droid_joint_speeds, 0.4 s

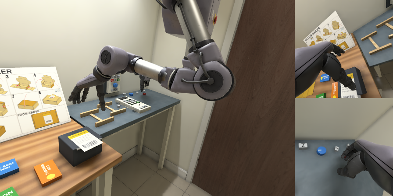R joints -9 8 92 -27 -68 72, 389 -410 73, 0 0 -100, 46 -89 0, 35, tips 15 22 125, 23 72 126, 5 72 126, -11 40 66, -27 37 59. L joints -42 14 139 3 -60 12, 260 300 188, 0 0 -100, -100 0 0, 96, tips 15 12 123, 26 -105 124, 5 -106 125, -16 -106 122, -40 -102 103. Torso joints 698. Base. Camera -168 744 443, 37 -87 -32, -89 -43 13

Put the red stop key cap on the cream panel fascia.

[0.65, 0.18, -0.95, 0.17, -0.66, 1.34, 0.64, 0.000, 0.000, 0.000, 0.000, 0.000, 0.000, 0.000, 0.000, 0.000, 0.000, 0.000, 0.000, 0.000, 0.000, 0.000, 0.00, 0.00, 0.00, 0.00, 0.00, 0.00, 0.00, 0.000, 0.000, 0.000, 0.000, 0.000, 0.000, 0.000, 0.000, 0.000, 0.000, 0.000, 0.000, 0.000, 0.000, 0.000, 0.000, 0.000, 0.000, 0.000]
